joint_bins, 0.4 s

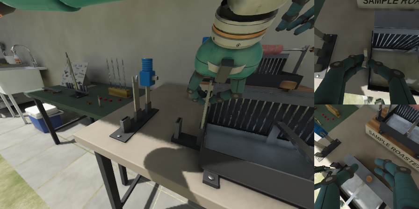R joints 61 83 -20 110 86 -82 112, 519 -325 1124, 54 18 -82, 32 -95 0, 37, tips 0 -28 145, 12 27 147, -12 26 146. L joints 95 19 -73 103 -132 90 -11, 453 -126 959, 56 -16 -81, -38 -92 -8, 6, tips 0 11 143, 12 -12 146, -12 -12 146. Torso joints 470. Base. Head 0 24. Camera 200 0 1055, 91 0 -41, 0 -100 0

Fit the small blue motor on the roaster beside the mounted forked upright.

128 128 128 128 128 128 128 74 128 128 128 128 128 128 128 128 128 131 129 131 129 132 130 127 34 128 131 129 128 125 129 128 125 129 128 128 128 128 128 128
